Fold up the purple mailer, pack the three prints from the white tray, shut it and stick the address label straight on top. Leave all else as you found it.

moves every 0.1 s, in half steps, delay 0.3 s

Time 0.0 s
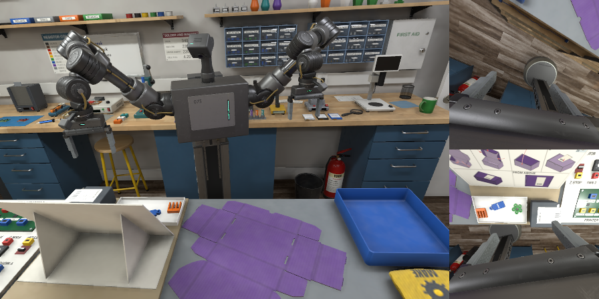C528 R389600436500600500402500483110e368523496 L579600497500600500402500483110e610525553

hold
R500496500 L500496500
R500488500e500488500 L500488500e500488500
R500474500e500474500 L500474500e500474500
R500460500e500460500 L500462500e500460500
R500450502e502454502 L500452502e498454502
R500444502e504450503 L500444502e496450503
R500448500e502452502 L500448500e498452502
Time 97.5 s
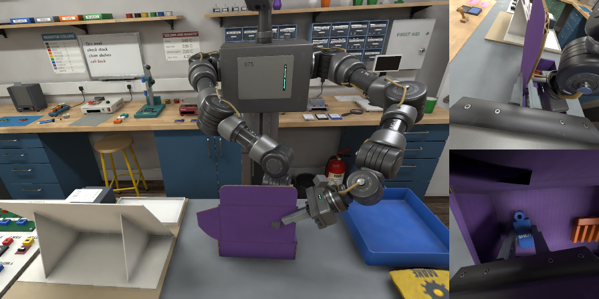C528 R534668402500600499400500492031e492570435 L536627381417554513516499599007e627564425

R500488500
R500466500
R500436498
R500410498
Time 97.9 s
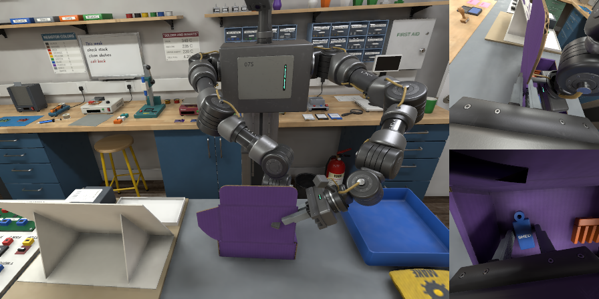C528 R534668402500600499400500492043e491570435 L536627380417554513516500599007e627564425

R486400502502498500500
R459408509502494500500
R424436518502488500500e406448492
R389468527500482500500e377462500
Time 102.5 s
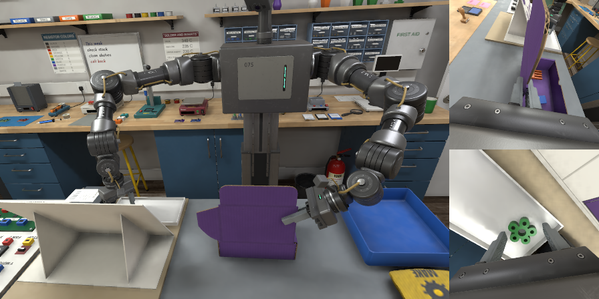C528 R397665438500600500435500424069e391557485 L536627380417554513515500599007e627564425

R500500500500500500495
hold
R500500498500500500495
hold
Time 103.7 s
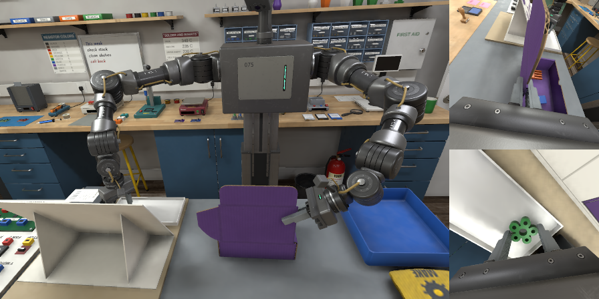C528 R397665438500600500435500424053e391557485 L536627380417554513515500599007e627564425

R501422496
R510410497
R539416489e499460504
R574436478500498500500e513468476
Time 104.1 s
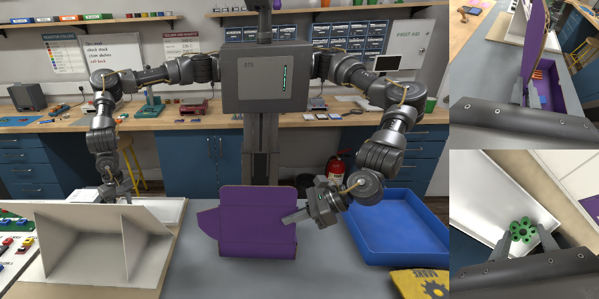C528 R397659438500600500435500424053e389553488 L536627380417554513515500599007e627564425

R607464468e525476448
R624486461502496500500
R632498460
R632500460
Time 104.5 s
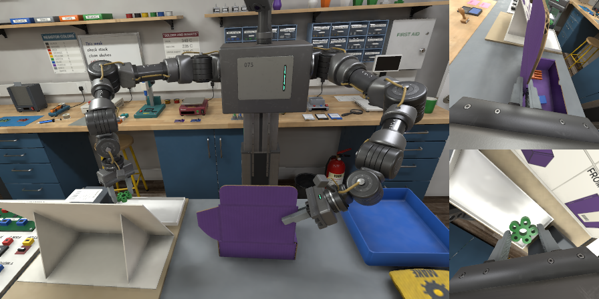C528 R406644435500600499435499424053e391546485 L536627381417554513515500599007e627564425

R632500462500498498500
R630500463e569498414
R632500462500496500500e577496413
R632498462e587496414
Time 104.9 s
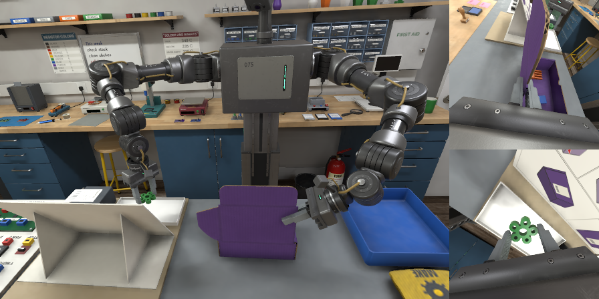C528 R432643428500600500436500423053e401547468 L536627380417554513515500599007e627564425

R632500462500496500500e590506421
R632498460e595506427
R630500463e604504432
R632498460500498498500
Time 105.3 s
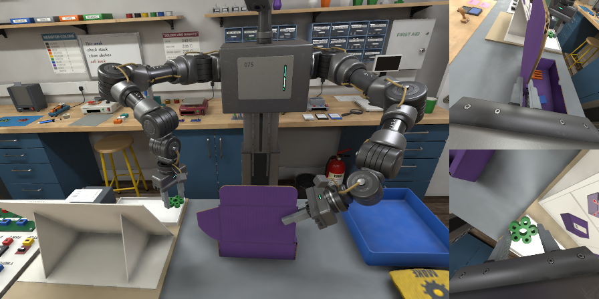C528 R459643421500600500438500422053e418546451 L536627380417554513515500599007e627564425

R632502462500496500500
R630500463
R630498463498496500500
R626502465e621504470
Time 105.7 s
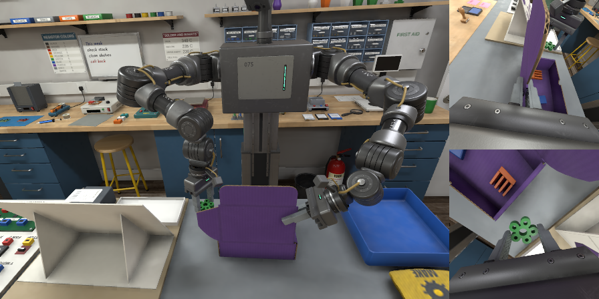C528 R485643413500600500439500421053e440548438 L536627380417554513515500599007e627564425

R611520467
R585544475
R548568484
R517582494500498498500
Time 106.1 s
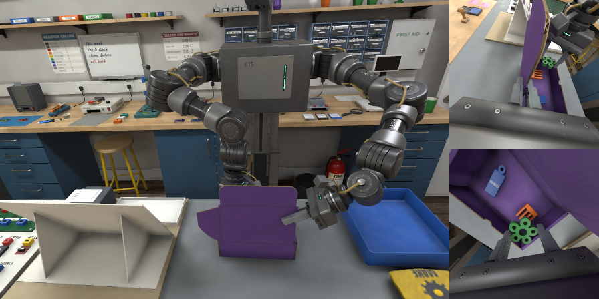C528 R511643406500600500441500419053e465550432 L536627380417554513515500599007e627564425

R498586498
R496580501
R498560498
R500542498
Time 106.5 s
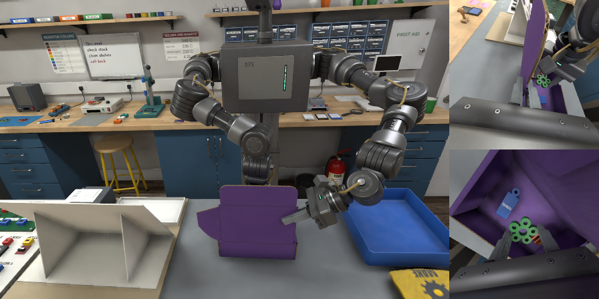C528 R520657404500600500442500419053e474561432 L536627380417554513515500599007e627564425

R500522498
R500510500
hold
hold
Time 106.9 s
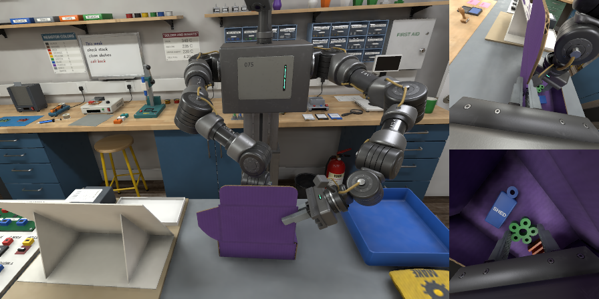C528 R519668404500600500442500419053e475568433 L536627380417554513516500599007e627564425

R500502498500500500512
hold
hold
hold
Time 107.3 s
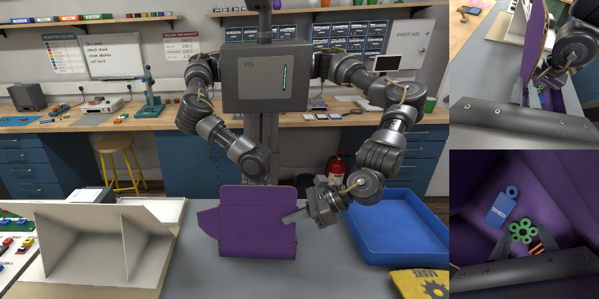C528 R520668404500600500442500419053e476568433 L536627381417554513516500599007e627564425

R500488500
R500464500e493468495
R500434498e489448491
R500410498e485432492
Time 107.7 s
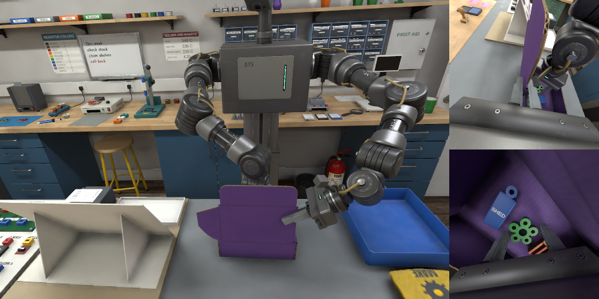C528 R519669404500600500442500419065e475568433 L536627381417554513516500599007e627564425

R490398499498504498500
R472400500493512493500
R439422500484522484500
R407448500472534473500
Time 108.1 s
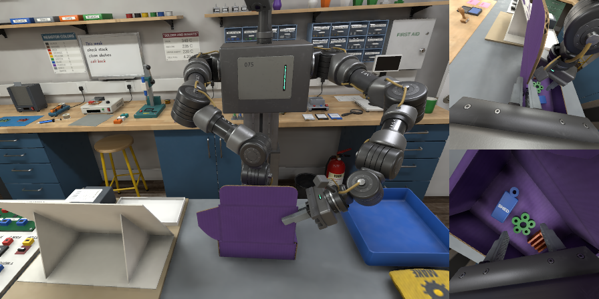C528 R519654404501600499442500419065e471555432 L536627380417554513516500599007e627564425

R383470501465542466500
R375478504463546463500e300520591
R379480504463546465500e320528607
R387478503465544464500e343534622
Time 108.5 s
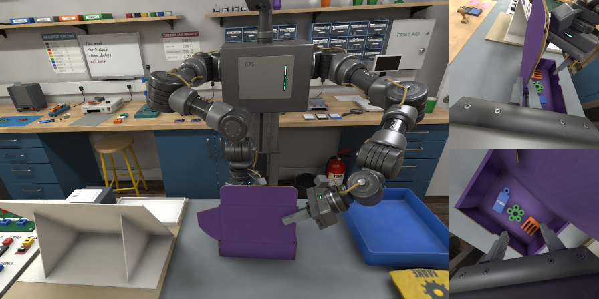C528 R506640404512598484428497431065e440551438 L536627380417554513516500599007e627564425

R402484503470538470500e372538618
R421486500477530477500e408526597
R449492499484520486500
hold
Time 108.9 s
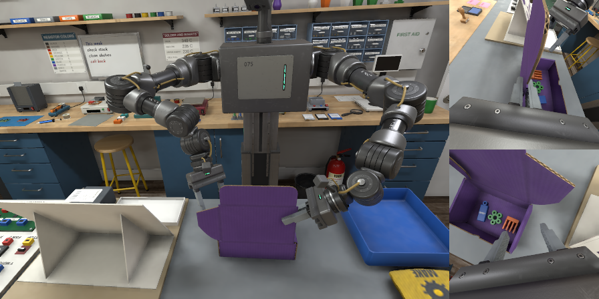C528 R483636405525586455410503456065e408557461 L536627381417554513516500599007e627564425

R496500499498502498500
hold
hold
R497498478498496500495
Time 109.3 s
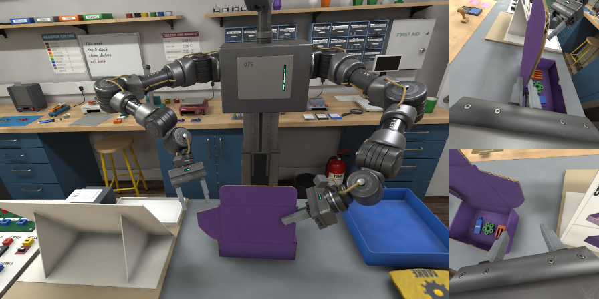C528 R474634405526579444406508467065e401559469 L536627381417554513516500599007e627564425

R492492455496492503500
R485488429492486503500
R482484414490482503495
R484486407488478504495
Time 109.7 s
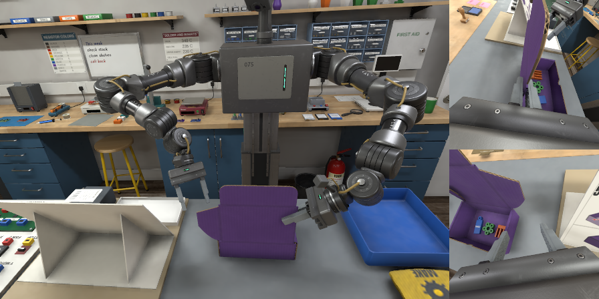C528 R473634403527578443406507465065e401559469 L536627381417554513516500599007e627564425

R494484412484474502495e515496480
R521490443481468496495e511508489
R545496476478462489495e502526502
R548502514478462483495e487540524
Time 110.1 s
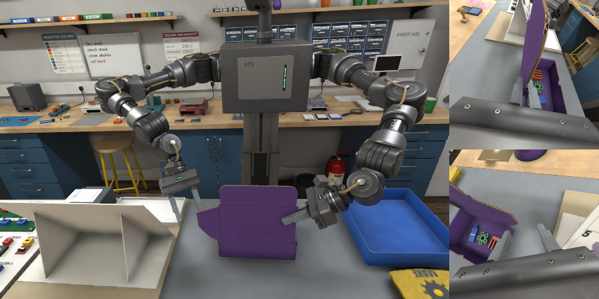C528 R470631386533575442412502453053e404559465 L536627380417554513516500599007e627564425

R539500537475466479495e475538540
R536500546477476479495e477536539
R542502543482482482495
R551500532490490487495
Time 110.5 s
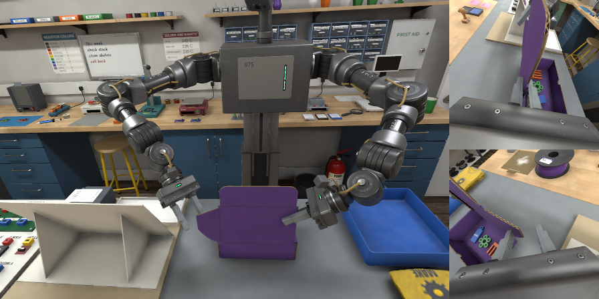C528 R478630383553563443426500432043e402565468 L536627380417554513515500599007e627564425

R558500525
R558500514500498498495
R549502506 L500506498498498498500
R531504506500498500495 L500508502492498499500
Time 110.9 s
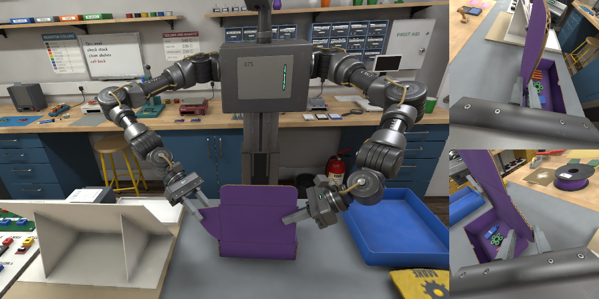C528 R485629391565550443434500425036e401570472 L536627381417554514516500599007e627564425

R518506514 L499508508484498500500
R511510525502498500495 L498508516474496501500
R510516533 L499510522466496502500
R511524537502498500495 L498512529458494504500
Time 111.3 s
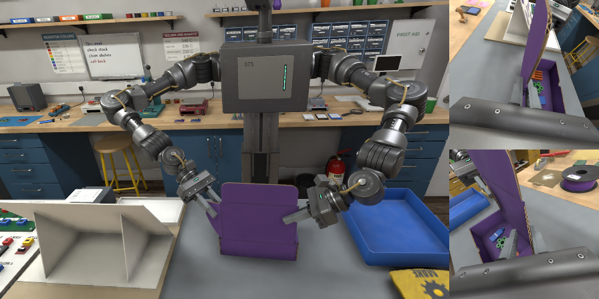C528 R493630392565550442434499425027e402572470 L537627381417554513517503598007e629564425

R509532537e495514511 L498514533452494504500e555510521
R509540537504498499495e499516508 L498518533450494507500e551516521
R507544535e501518508 L496520531450494505500e543524521
R509552535e503524508 L494522527452496504500e535534522
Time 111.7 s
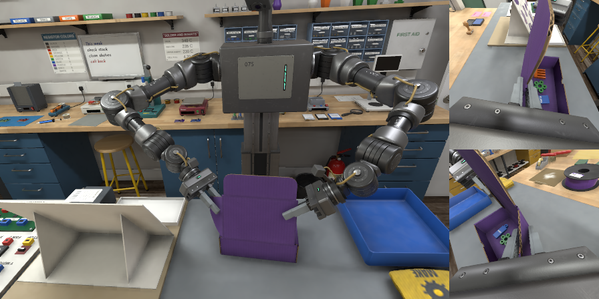C528 R494631398565549442434499425020e401574473 L538628387416554500517526595007e640564429

R508556533e504524503 L493524525454496506500e527540523
R508564533e508522499 L493528521460496505500
R508568533 L490530517466496504500
R512560529 L489532510478496503500
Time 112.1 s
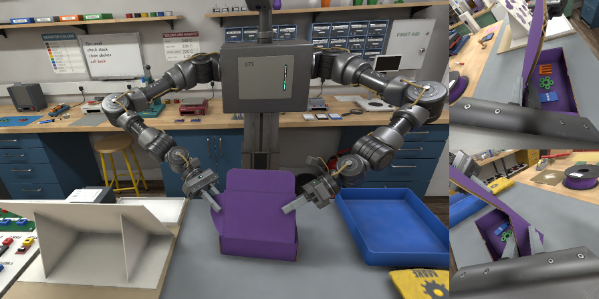C528 R494634402564546439433496426019e400577475 L539630393414548484515555582008e647568433

hold
hold
hold
R497554539521492505500
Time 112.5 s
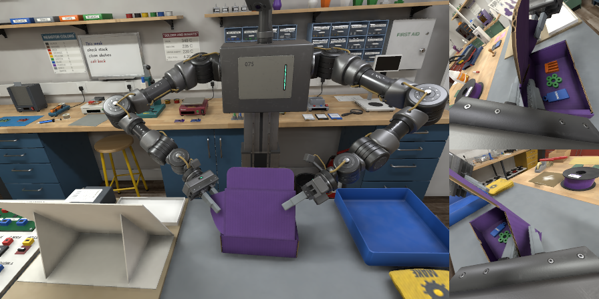C528 R493636403564544437432495427020e400579476 L539630395413543476513567573015e650570434

R479550551523490509500
R465528557527484521500
R459496556530476530504
R470446544527466537504
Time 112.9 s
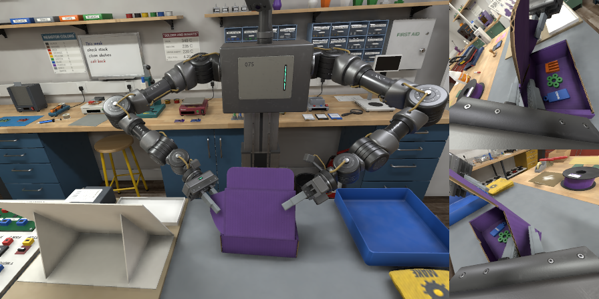C528 R493637405563546437432494427021e399578478 L539630396412542477514567573015e649571434

R490400532523460537504e503368461
R507382523520458542504e525360442 Le503512506
R519384522518460542500e542366436
R540402515513466539504e570384422
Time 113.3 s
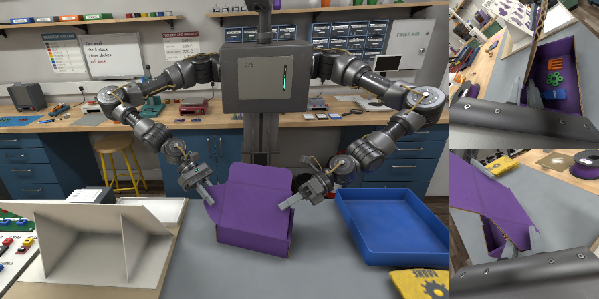C528 R487631413560565453445490417023e396561476 L536634398413544479516567572010e648572434

R570422507508474533504e593396411
R600458495505484524500e616426402
R625484485500494514504e627452405
R642502479499500508500
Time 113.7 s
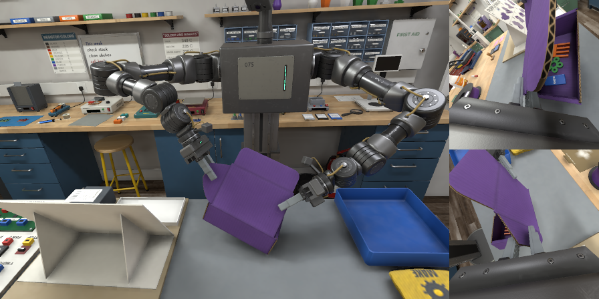C528 R493611416548584473472486405018e408537461 L538633397411540479513568572006e650574435

R650508478497502506500
R655510479499500504504
R651514484499500504504
R643526499504500501500
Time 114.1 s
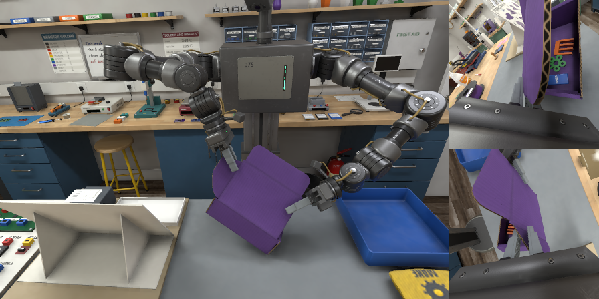C528 R512607414536590476479483404018e432529445 L542635395410537478510568572007e652576437

R596534505503500506497e613510469
R560538510
hold
hold
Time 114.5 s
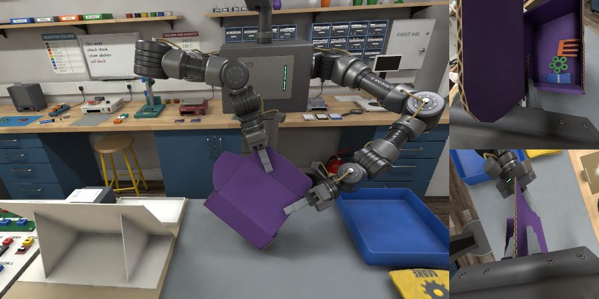C528 R535608413532591474481480404013e455527437 L541636396410537478510568572008e651577437

hold
R522528499506498501497
hold
R524526499
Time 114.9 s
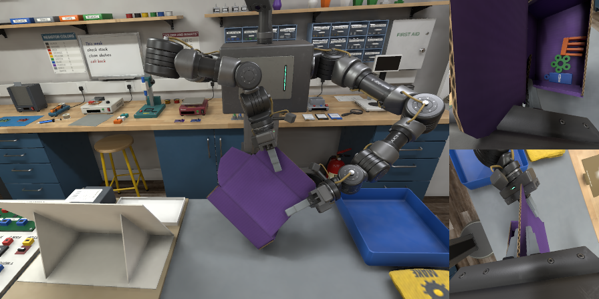C528 R538609414531591472479478405010e458527436 L542637396410536476509569572006e652578437

R500500500500500500500 L500500500500500500500
R500500500 L500500500
hold
R506506503504496499497
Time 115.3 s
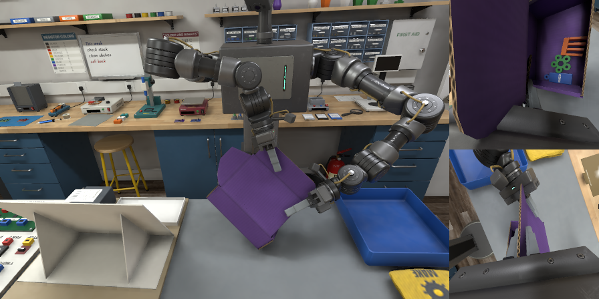C528 R538609414531591472479478405009e458527436 L542637396410536477509569572006e652578438

hold
hold
R506506503506496497500 L496496499495500493500
R505504505507494495500 L496492497495500491500
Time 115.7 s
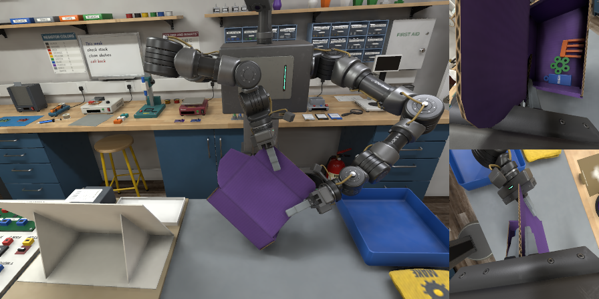C528 R537608414531590470478476406006e458527436 L542637396409534477507567574006e652579438

R503502504507494491500 L497490496496498486500
R500500502509492489500 L501488494496498482500
R498500498510490485504 L503486494497496478500
R493498495510488481500 L503482492497496476500
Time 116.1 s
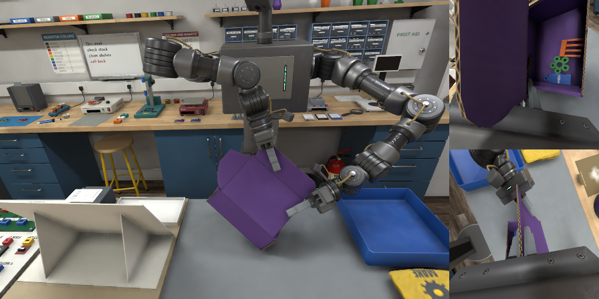C528 R537608413532589469477476406003e455527437 L543637396410536477508567574006e653577438

R491498493509488479500 L503482492498494472500
R487500492511488476500 L501480492500494470500
R487502490513486474500 L501482492500492470500
R484504486514484472500 L499482490502492467500
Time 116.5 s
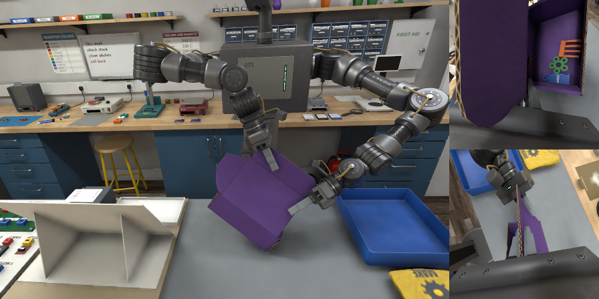C528 R535606411543585471477480405003e443533439 L544635395415547474513565575006e653570436

R482506482515484474500 L496484488504492467500e456432470
R481510480514484472500 L494484487504492467500e447432469
R481514478517482474500 L494488487504490467500e437432468
R481516476517482474500 L492490487504490467500e432442471
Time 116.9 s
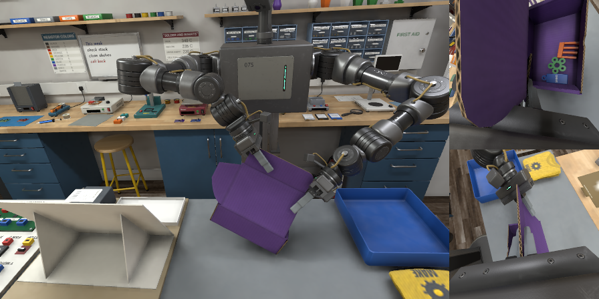C528 R530606408560577478480488403003e429543444 L546632394427563472519558579006e649559432

R483518476515482476500 L490492487506492469500e430446475
R485522476515482478500 L490496485506492471500e428456477
R487520476514482482500 L488496485505492475500e431460481
R489520479512484484500 L488496487505494479500e435466484
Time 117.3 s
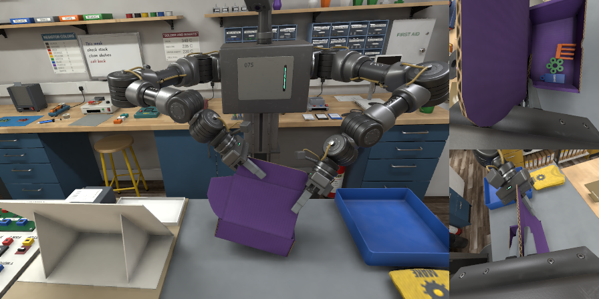C528 R524607403576564488486499401003e421553449 L546631392444577471523549584006e638549427

R496520484513486488500 L489498489504496481500
R498516488511486490500 L491496491502498484500
R503512494507488495500 L491496493500500488500
R506510499506490497500 L492496497501502492500
